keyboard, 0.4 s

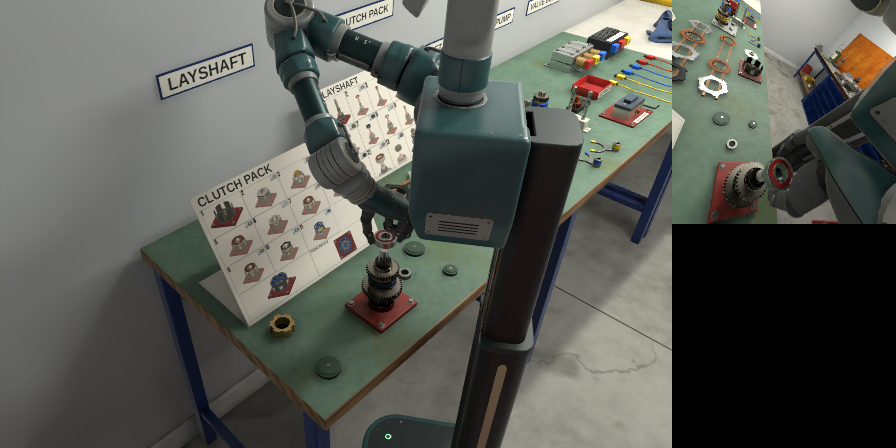R 90 718 863, 0 100 0, 97 0 23, 40, tips 15 19 124, 24 74 126, 7 74 125, -10 43 56, -22 42 51. Base. Camera 930, -1 62 78, 100 1 0

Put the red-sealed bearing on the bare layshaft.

> f8 w4 x15
